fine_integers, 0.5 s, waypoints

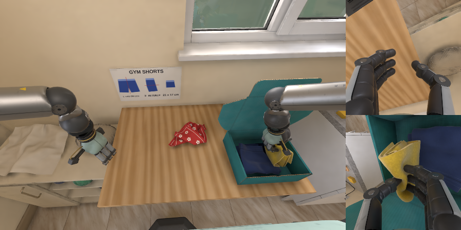R 436 -503 134, 1 -49 -87, 0 87 -49, 8, tips 0 -12 144, 23 10 145, 0 14 146, -23 10 145. L 425 274 148, 0 0 -100, 49 87 0, 32, tips 0 26 145, 23 -24 147, 0 -24 147, -23 -24 147. Base. Camera 133 -6 715, 66 -4 -75, -6 -100 0
43613,-50337,13359,32,30297,-8016,813,0,-1223,14402,2303,969,14524,0,1360,14620,-2303,1015,14506,42546,27368,14843,8015,30358,-25,3199,0,2592,14465,2303,-2388,14656,0,-2377,14654,-2303,-2385,14662,0,0,0

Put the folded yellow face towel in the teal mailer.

43634,-43700,9619,-3,30100,-8898,1,0,-415,14065,2303,719,14434,0,828,14402,-2303,805,14427,42599,27439,14800,8012,30355,-51,3215,0,2553,14496,2303,-2374,14649,0,-2388,14649,-2303,-2374,14656,-8,-6,-3
